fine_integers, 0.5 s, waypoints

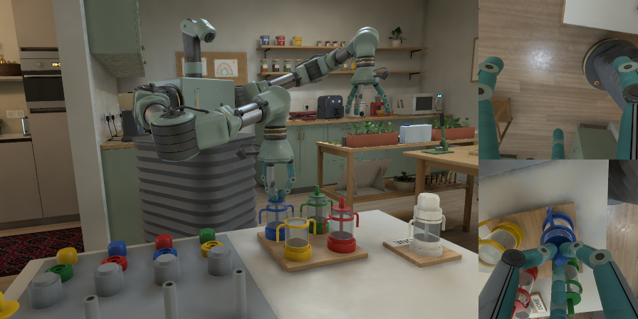R 438 -133 134, 0 0 -100, -19 98 0, 6, tips 0 -10 146, 10 5 146, -10 6 146. L 526 340 336, 0 0 -100, 0 -100 0, 142, tips 0 82 147, 71 -41 147, -71 -41 147. Base. Camera 858 -842 373, -60 78 -17, 80 60 -4
43791,-13334,13368,3059,-31254,-25,633,0,-1050,14587,1013,495,14612,-996,618,14564,52606,33986,33612,31401,0,-28,14210,0,8201,14657,7111,-4104,14652,-7109,-4105,14653,0,0,0

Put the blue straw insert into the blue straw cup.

43779,-13290,13362,3063,-31249,-18,1556,0,-1601,14551,1451,789,14568,-1421,879,14549,52610,33983,33605,31408,-1,-13,14210,0,8202,14656,7111,-4104,14652,-7110,-4105,14652,-2,2,1
